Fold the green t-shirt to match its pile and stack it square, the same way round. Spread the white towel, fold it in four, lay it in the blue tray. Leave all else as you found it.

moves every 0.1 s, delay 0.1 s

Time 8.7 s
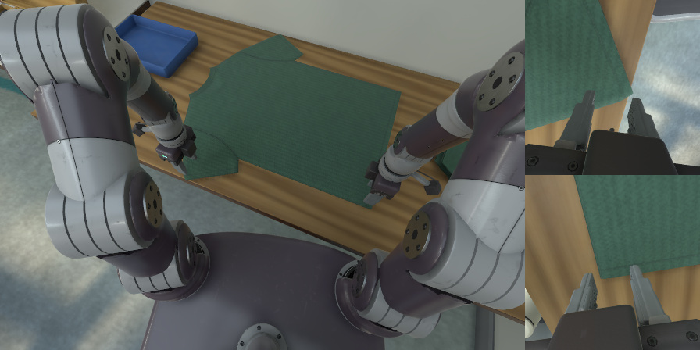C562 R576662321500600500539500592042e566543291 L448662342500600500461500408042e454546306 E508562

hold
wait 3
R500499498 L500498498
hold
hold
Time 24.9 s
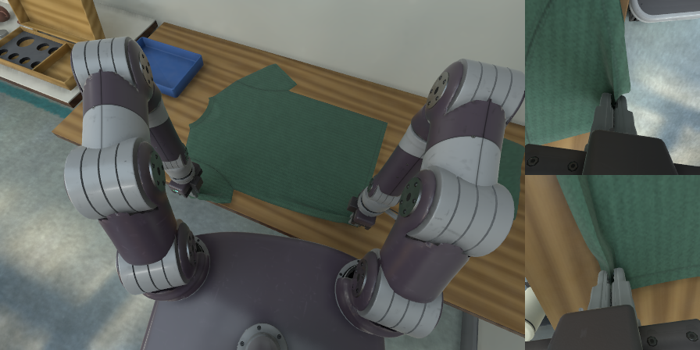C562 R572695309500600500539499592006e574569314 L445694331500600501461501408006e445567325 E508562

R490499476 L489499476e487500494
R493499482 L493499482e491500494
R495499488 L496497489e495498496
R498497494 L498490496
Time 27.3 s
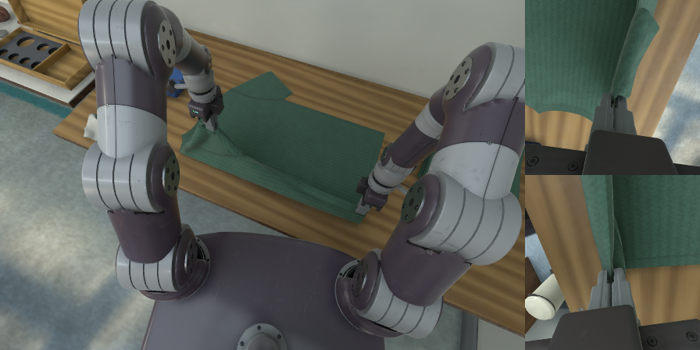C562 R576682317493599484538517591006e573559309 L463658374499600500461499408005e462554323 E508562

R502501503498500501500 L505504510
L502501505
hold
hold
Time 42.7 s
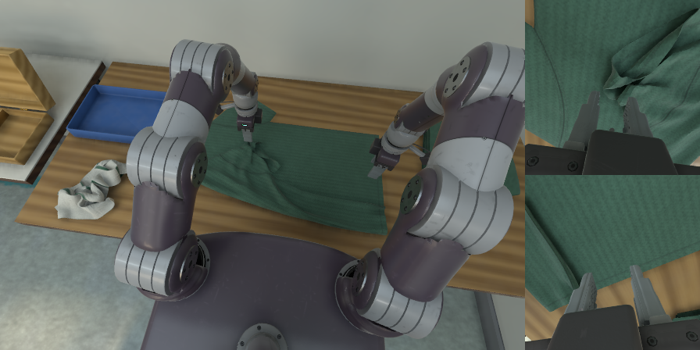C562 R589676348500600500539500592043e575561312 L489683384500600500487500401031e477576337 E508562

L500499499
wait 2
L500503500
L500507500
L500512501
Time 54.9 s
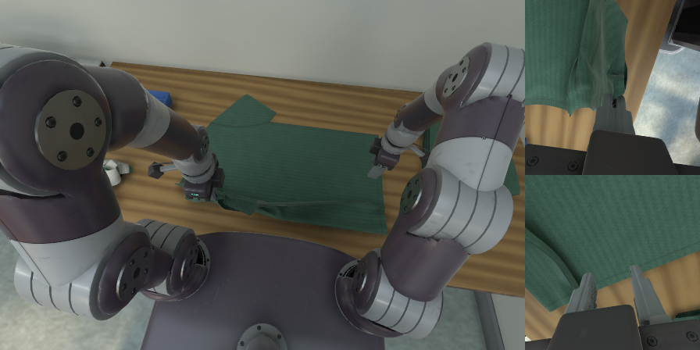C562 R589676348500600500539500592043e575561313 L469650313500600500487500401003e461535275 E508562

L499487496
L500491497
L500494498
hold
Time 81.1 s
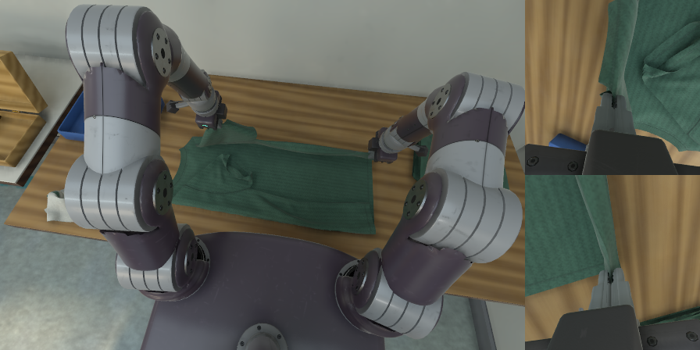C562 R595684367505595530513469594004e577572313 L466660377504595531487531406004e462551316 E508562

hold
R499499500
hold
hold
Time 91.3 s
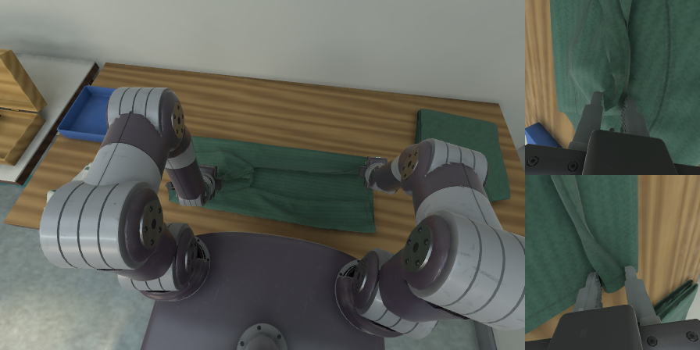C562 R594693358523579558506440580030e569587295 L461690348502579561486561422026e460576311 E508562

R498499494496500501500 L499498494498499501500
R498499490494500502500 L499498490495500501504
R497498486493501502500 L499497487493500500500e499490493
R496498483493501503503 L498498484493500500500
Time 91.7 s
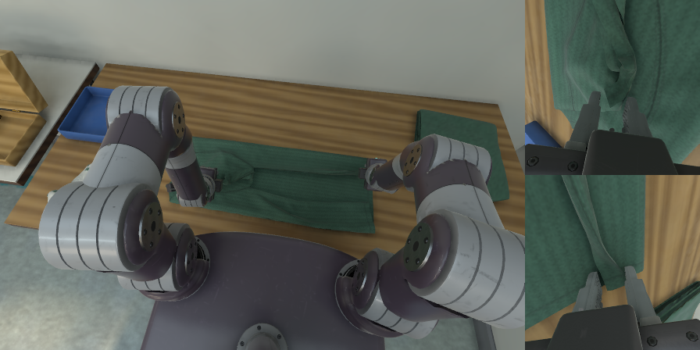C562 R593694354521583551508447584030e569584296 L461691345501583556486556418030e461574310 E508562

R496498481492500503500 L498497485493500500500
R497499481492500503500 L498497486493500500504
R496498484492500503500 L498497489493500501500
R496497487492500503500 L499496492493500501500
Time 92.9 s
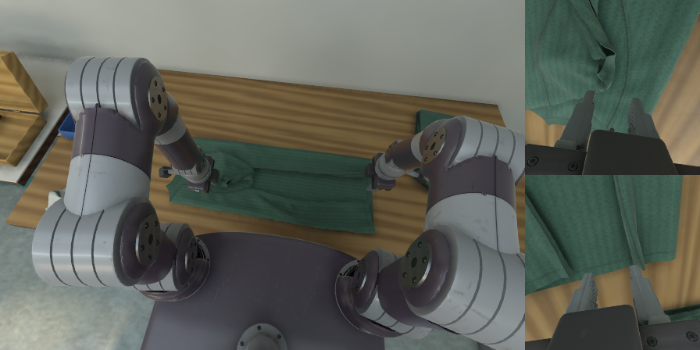C562 R589683342508598518513481597041e568571293 L460680338500598520486520403042e460558305 E508562

R498483496491500504500 L500487501490500500500
R498486497491500504504 L500488500490500500503
R498489497491500504500 L500491499490500500500
R499493497492500503500 L500494498491500500500
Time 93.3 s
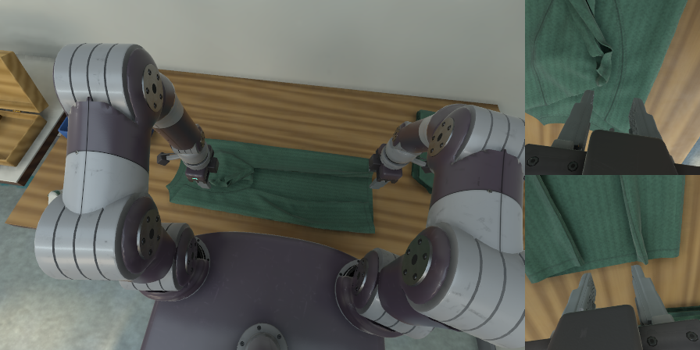C562 R588677341503600506514494599045e569568294 L460675338500600507486507401045e460555305 E508562

R499496497495500502500 L500497498494500500500
hold
hold
hold
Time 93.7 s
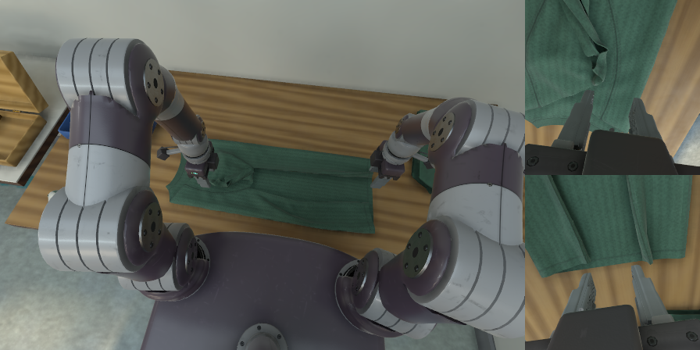C562 R588676340500600500514500599045e569568296 L460674338500600500486500401045e460555307 E508562

hold
R499500500
R498500500 B500498500
R497499499 B500497500
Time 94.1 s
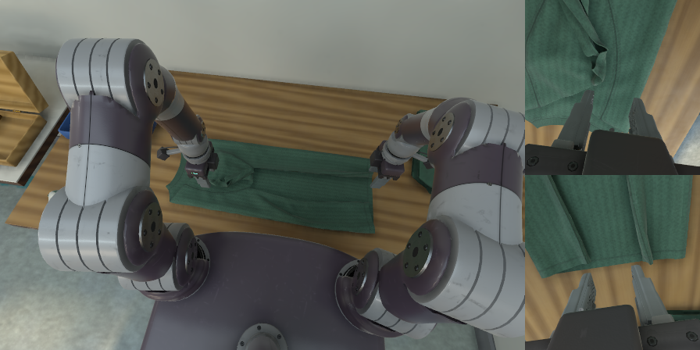C562 R588676340500600500514500599045e569568296 L460675338500600500486500401045e460555307 E508562

R496499499 B500496500
R495499499 B500495500
R494499500 B500493500
R493499500 B501492500
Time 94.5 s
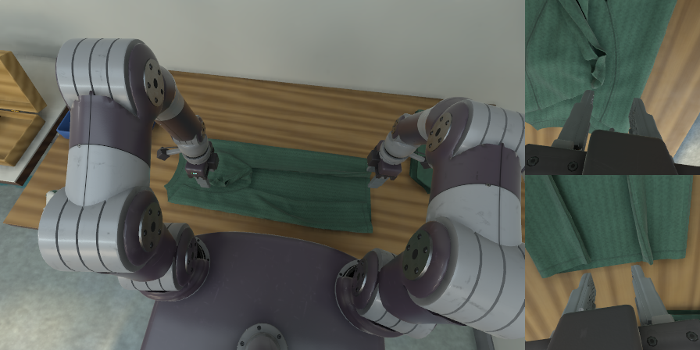C562 R586676340500600500514500599045e568568296 L460675338500600500486500401045e460555307 E508562

R492499500 B501491499
R490500500 B500490499
R489499500 B500489500
R488499500 B501489500
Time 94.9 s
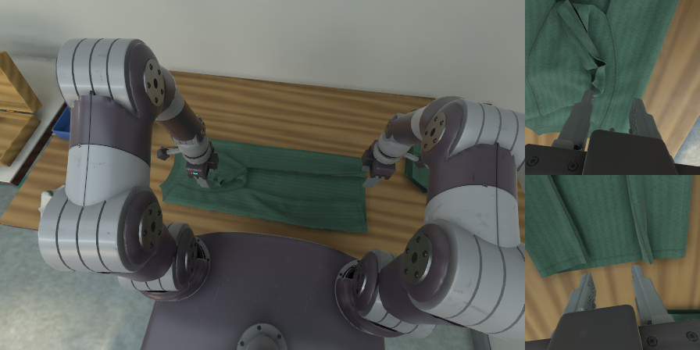C562 R582676340500600500514500599045e566568296 L460675338500600500486500401045e460555307 E508562

R488499500 B501488500
R487500501 B501487499
R487499501 B501486499
R486499500 B500485500
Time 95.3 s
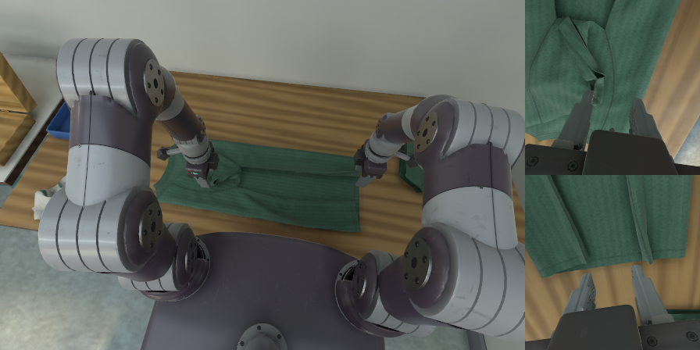C562 R576676341500600500514500599045e564567296 L460675338500600500486500401045e460555307 E508562

R485499500 B500485500
R484499500 B501485499
R484499501 B501484499
R484500501 B501483500
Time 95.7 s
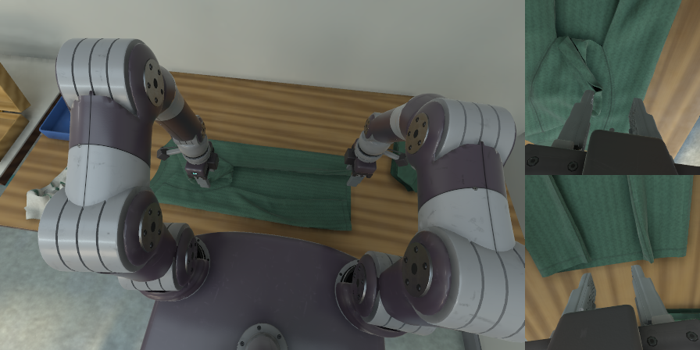C562 R569676342501600500514500599045e560567297 L460675338500600500486500401045e461555307 E508562

R484500501 B501483500
R483499500 B501483499
R483498500 B501483499
R483499501 B501483500
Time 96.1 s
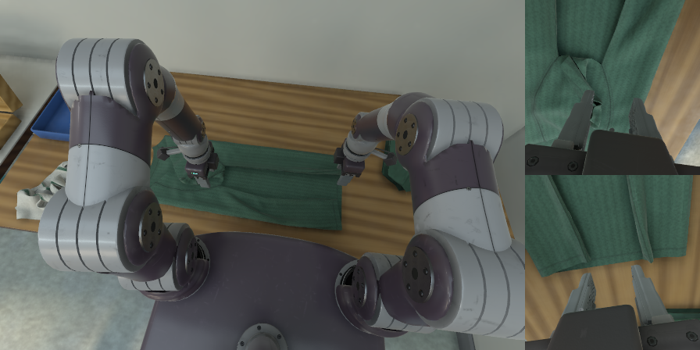C562 R562676342500600500514500599045e557567297 L460675338500600500486500401045e459555307 E508562

R484499501 B500483500
R484499501 B500484499
R483499500 B501484499
R484500500 B501484500
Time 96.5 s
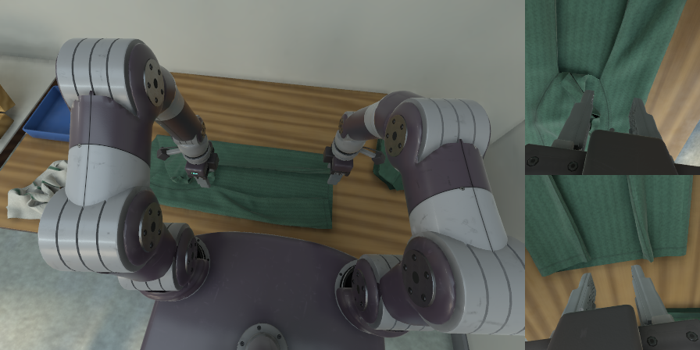C562 R555676343500600500514500599045e553566297 L460674338500600500486500401045e459555307 E508562

R485500501 B501484500
R486499501 B501485499
R486499500 B501486499
R486499500 B500486500
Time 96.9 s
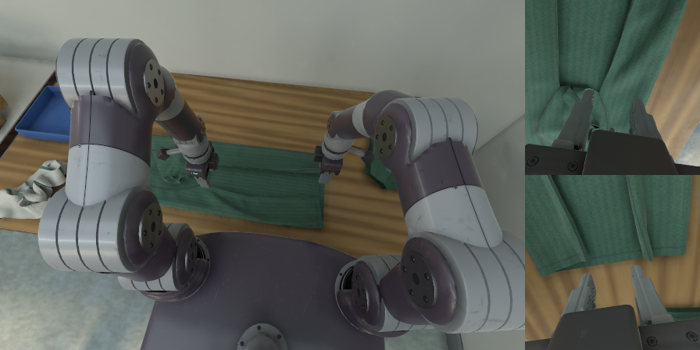C562 R548676344500600500514500599045e550567298 L460675338500600500486500401045e459555307 E508562

R487499500 B500487500
R488499500 B501488500
R489499500 B501489499
R490499501 B501489499
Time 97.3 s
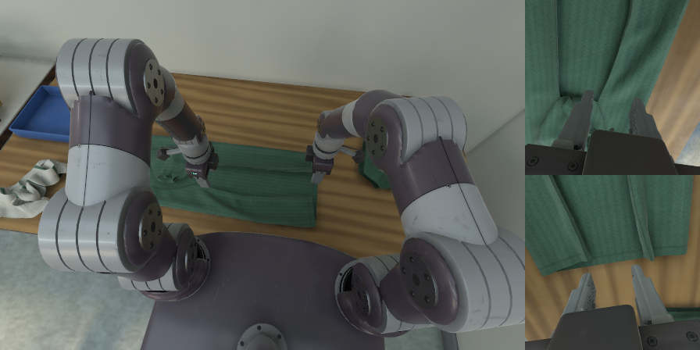C562 R543676344500600500514500599045e548567299 L460674338500600500486500401045e460555307 E508562

R491499500 B500490500
R492499499 B500492500
R492499499 B500493500
R493500500 B501494500
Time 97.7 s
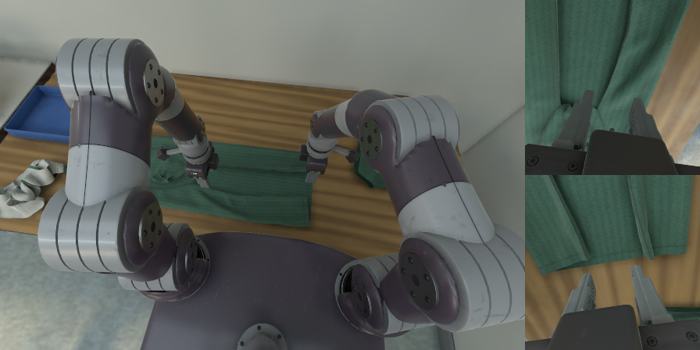C562 R539676344500600500514500599045e546567299 L460674338500600500486500401045e460555307 E508562

R495500500500499500500 B500495500
R497499500 B500496500
R498499499 B500497500
hold
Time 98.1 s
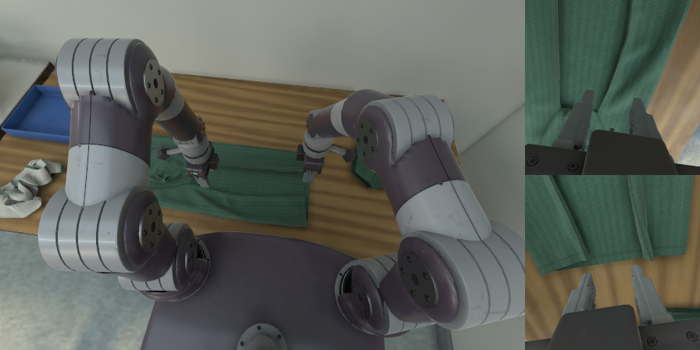C562 R537676345500600500513500599045e545567299 L460675338500600500486500401045e460555307 E508562

hold
hold
R500499501500506500500 L502499498500494500500
R500500503500512500500 L506499497500487500500
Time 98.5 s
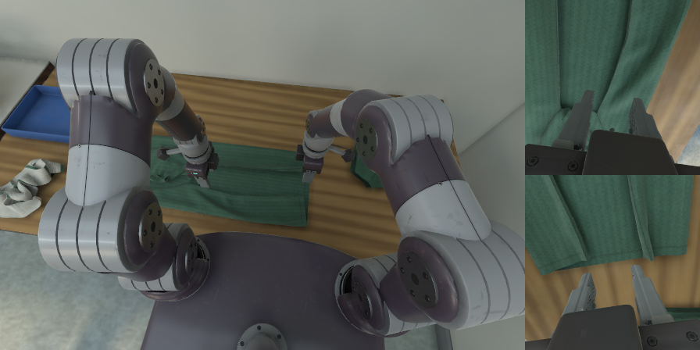C562 R537676345500600500514500599045e545567299 L460675338500600500487500401045e460555307 E508562

R501500506500515500500 L512500495500485500500
R501501509500515500500 L516500493500485500500
R501501513501515500500 L520500491500485500500
R501502514501515500500 L523500490500485499500
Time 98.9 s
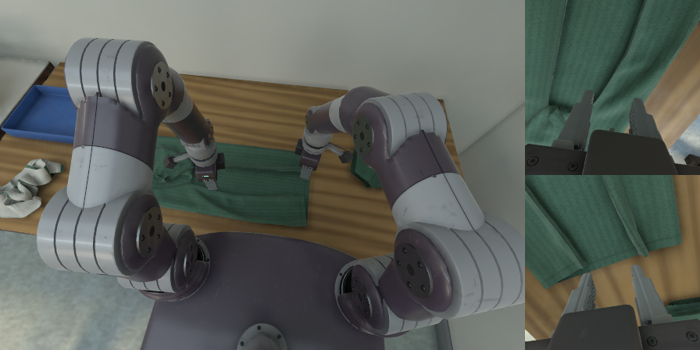C562 R537676348500600499536501593045e545569301 L466675336500600500510500400045e463555307 E508562

R501502516500515500500 L527501489500485499500
R501502516500514500500 L529501489500486499500
R501502517501514500500 L531501488500485499500
R501502517501514500500 L530501487500485499500
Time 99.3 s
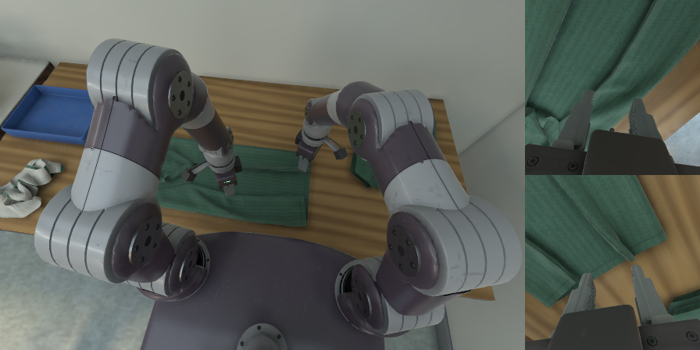C562 R537678356500600499556500583045e545572306 L478675332500600500532500405045e469554305 E508562

R501502516501515500500 L530502487500485499500
R501503515501515500500 L530502488499485499500
R500503513500514500500 L529502489499486499500
R500503511500515500500 L527502490500485499500
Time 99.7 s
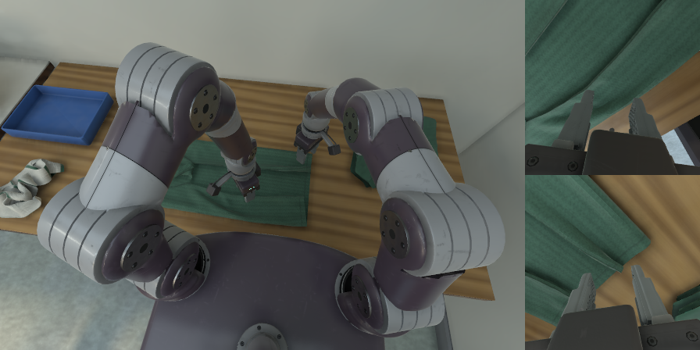C562 R538679363500600500573500569045e545576311 L490677327500600500552500415045e477555303 E508562

R500502509501515500500 L526503491500485499500
R500503506501514500500 L526503491500486499500
R500504506501514500500 L527504490499486499500
R501505507500515500500 L528506490499485499500
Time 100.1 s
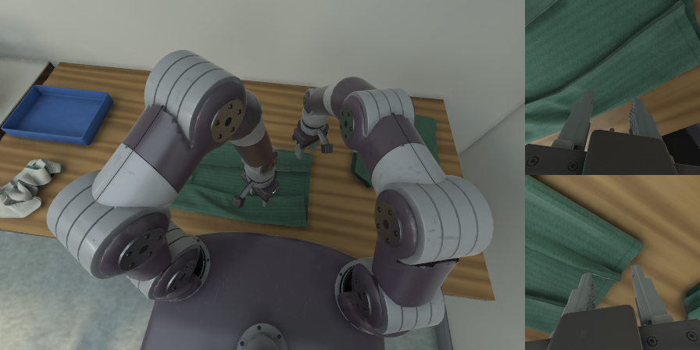C562 R538681367500600500587500548045e545580315 L503678323500600500572500430045e486557301 E508562

R500505507500515500500 L528508490500485499500
R500506506500514500500 L528508490500485499500
R500505505501514500500 L528508490499485499500
R500505504501515500500 L527508491499486499500
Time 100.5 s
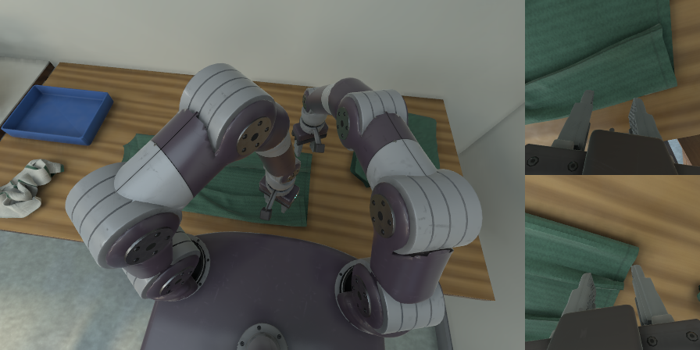C562 R538683370500600499595500530045e545582317 L513682320500600500584500446045e492560300 E508562

R500505504500515500500 L525508491500486499500
R500505505500514500500 L523508492500485499500
R500504503501514500500 L519507494500486499500
R499503502501515500500 L515505495500486500500
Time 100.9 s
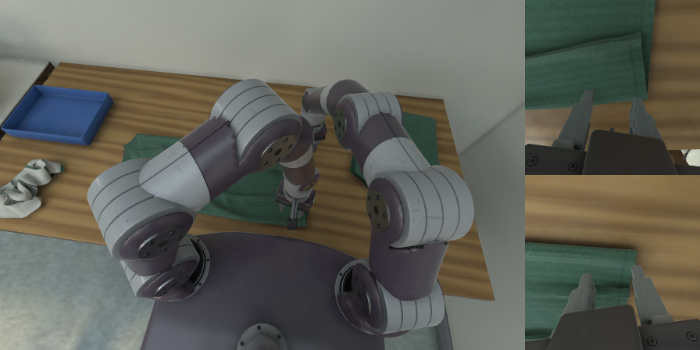C562 R538686372500600500600500506045e544586319 L525686316500600500595500469045e501565299 E508562

R499502501500514500500 L510503495500485500500
R500501501500513500500 L507502496500486499500
R500500500500508500500 L504501499500492499500
R499499499500503500500
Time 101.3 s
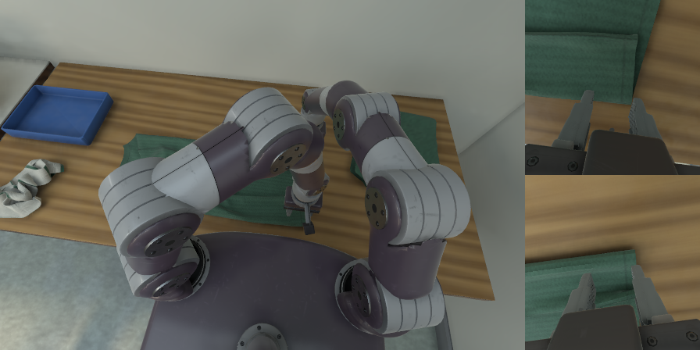C562 R538687373500600500599500488045e544587320 L528687315500600500599500486045e504567298 E508562

R499499499 L499499499
hold
hold
hold
R500502499 L499502499
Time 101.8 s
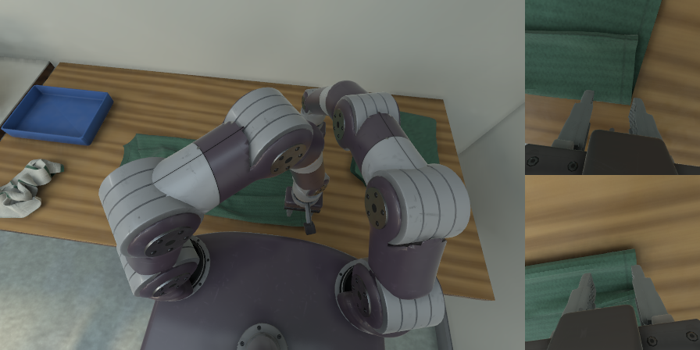C562 R538687373500600500599500487045e544587320 L528687315500600500599500487045e504567298 E508562

R500506499 L498506498
R500510499 L498511497
R500512500 L497514497
R500513500 L497515497
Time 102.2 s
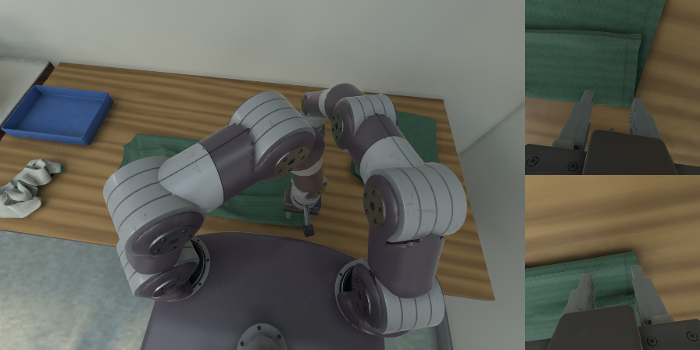C562 R538691373500600500599500487045e544590321 L527692314500600500599500487045e505570299 E508562

R500512499 L498513497
R500510498 L499511498
R500509499 L498509498
R499508499501500500497 L499508499
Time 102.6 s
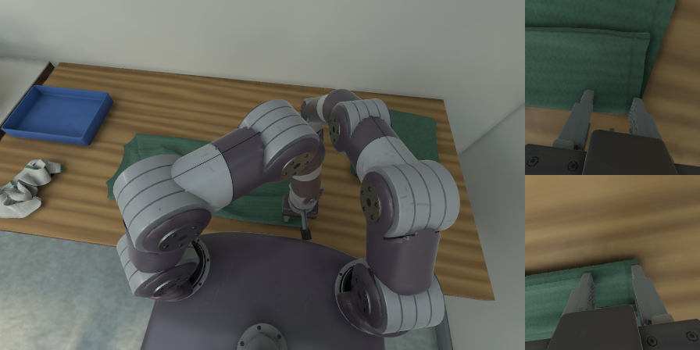C562 R538696373500600500599500487045e544592322 L527697314500600500599500487045e507573300 E508562

R499507499501500500508 L499507499500500500497
R500505499500500500500 L499506499500500500496
R500504499 L499504499
L499502499500500500503
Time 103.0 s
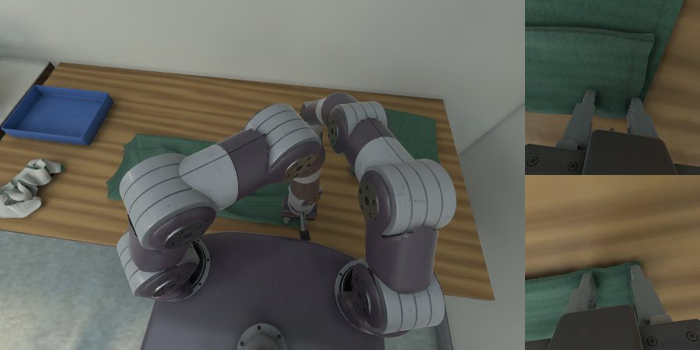C562 R538699373500600500599500487043e544595322 L527699314500600500599500487041e508576301 E508562

hold
hold
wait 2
R500502499500500500492 L499502499500500500493
R500502499500500500490 L499502499500500500490
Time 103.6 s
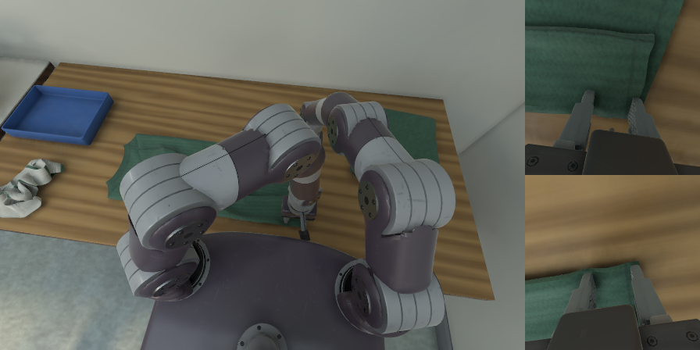C562 R538699373500600500599500487043e544595323 L527700314500600500599500487043e508576301 E508562

R500502499500500500493 L499502499500500500492
hold
hold
R499502499500500500492 L499502499500500500492
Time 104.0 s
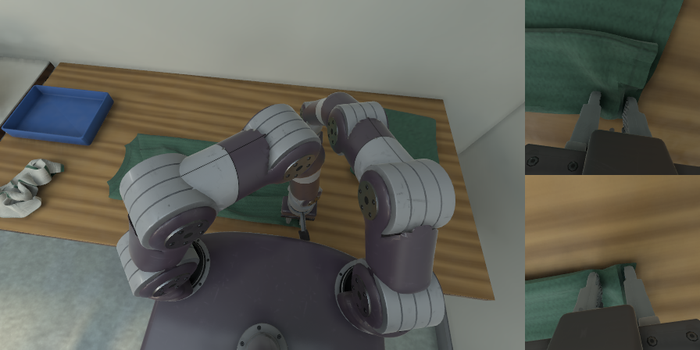C562 R538699374500600500599500487029e544595323 L527700314500600500599500487029e508577301 E508562

hold
R500502498
R500502498500500500492 L499502499500500500492
hold
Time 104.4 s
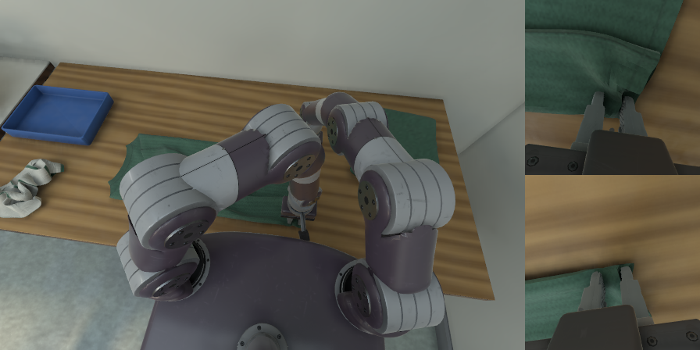C562 R538699374500600500599500487022e544595323 L527700314500600501599500487022e508576301 E508562

R500502499500500500493 L499502499499500500492
hold
hold
hold
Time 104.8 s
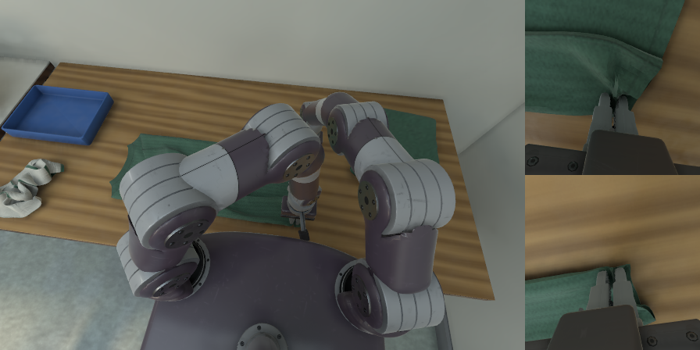C562 R538699374500600500599500487008e544595323 L527700314501600500599499487008e508576301 E508562

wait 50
R499499499 L499499499e498501498
R498495499502500500500 L498495500e496497498
R496489499 L497489500e493492497
R495484500502500500500 L496484499500500500495
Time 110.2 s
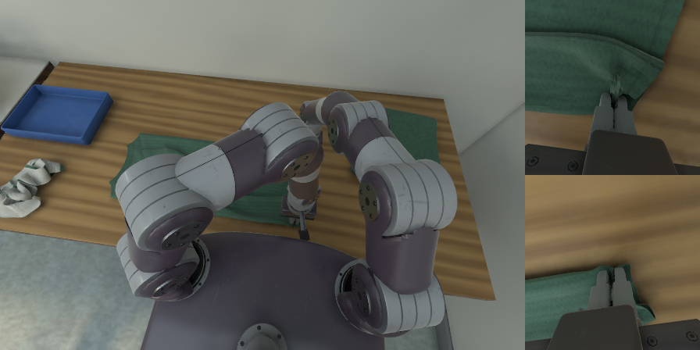C562 R538697373500600501599500487007e544593322 L526698314500600500599500487006e507575301 E508562

R494482499502500499495 L494482499
R493482500503500499500 L494481500
R491481500503500500500 L492481500
R489481501503500500500e496489492 L489481501
